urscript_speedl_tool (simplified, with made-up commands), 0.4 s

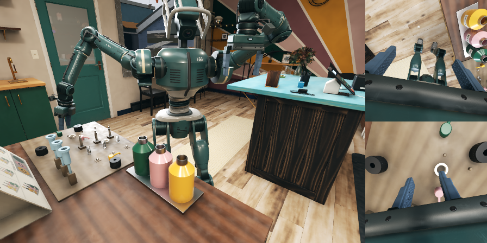R -638 401 889, -24 97 -1, 1 1 100, 48. L 210 75 651, 0 100 0, -97 0 -23, 110. Base. Camera 1307, 1 38 92, 100 -2 0

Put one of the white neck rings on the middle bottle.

right: speedl(in_tool([-0.016, 0.089, 0.093, -0.08, -0.06, 0.35]), a=5)
right: rq_move(144)
left: speedl(in_tool([0.000, 0.000, 0.000, 0.00, 0.00, 0.00]), a=5)
left: rq_move(0)
set_base([0.000, 0.000, 0.000])
